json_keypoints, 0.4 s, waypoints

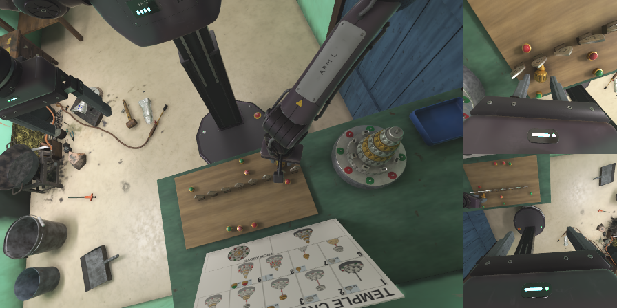R 363 -200 456, 0 0 -100, 0 -100 0, 110. L 439 174 50, 0 1 -100, -47 -88 0, 42. Base. Camera 640 101 778, -35 -10 -93, 23 95 -19
{"right": {"points": [363.6, -200.1, 576.0, 363.3, -135.2, 455.9, 363.4, -265.2, 456.0]}, "left": {"points": [439.2, 173.9, 169.6, 424.1, 147.3, 49.5, 453.2, 201.7, 49.7]}, "base": [0.0, 0.0, 0.000]}

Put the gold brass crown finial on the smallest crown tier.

{"right": {"points": [363.8, -200.2, 575.9, 363.5, -135.4, 455.8, 363.6, -265.4, 456.1]}, "left": {"points": [440.0, 171.0, 150.2, 424.2, 144.8, 30.2, 454.7, 198.4, 30.3]}, "base": [0.1, 0.0, 0.000]}
